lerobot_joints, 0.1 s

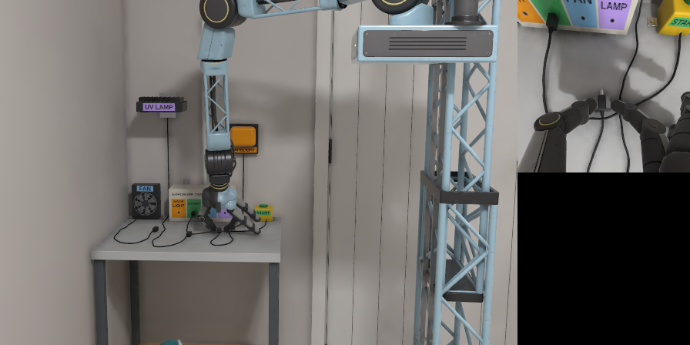R joints 18 88 -8 90 58 -21 98, 587 -380 24, 7 -49 -87, -99 -11 -2, 24, tips 0 -24 176, 30 125 157, 0 23 178, -30 125 157. Torso joints 904. Base. Camera 242 1682 534, 10 -98 -15, -99 -10 0
{"j1.pos": 18.3, "j2.pos": 88.0, "j3.pos": -8.4, "j4.pos": 90.1, "j5.pos": 58.0, "j6.pos": -21.2, "j7.pos": 98.0, "grip.pos": 15, "thumb_x.pos": 0.0, "thumb_y.pos": -24.3, "thumb_z.pos": 175.7, "index_x.pos": 30.3, "index_y.pos": 124.7, "index_z.pos": 156.6, "middle_x.pos": 0.0, "middle_y.pos": 22.5, "middle_z.pos": 177.8, "ring_x.pos": -30.3, "ring_y.pos": 124.7, "ring_z.pos": 157.0, "t1.pos": 904.4, "forward.pos": 0.0, "left.pos": 0.0, "turn_left.pos": 0.0}

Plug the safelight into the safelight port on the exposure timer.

{"j1.pos": 18.2, "j2.pos": 87.9, "j3.pos": -8.5, "j4.pos": 90.2, "j5.pos": 58.3, "j6.pos": -21.0, "j7.pos": 97.8, "grip.pos": 13, "thumb_x.pos": 0.0, "thumb_y.pos": -21.4, "thumb_z.pos": 175.7, "index_x.pos": 30.3, "index_y.pos": 125.2, "index_z.pos": 156.1, "middle_x.pos": 0.0, "middle_y.pos": 19.5, "middle_z.pos": 177.8, "ring_x.pos": -30.3, "ring_y.pos": 124.7, "ring_z.pos": 157.1, "t1.pos": 904.3, "forward.pos": 0.0, "left.pos": 0.0, "turn_left.pos": 0.0}
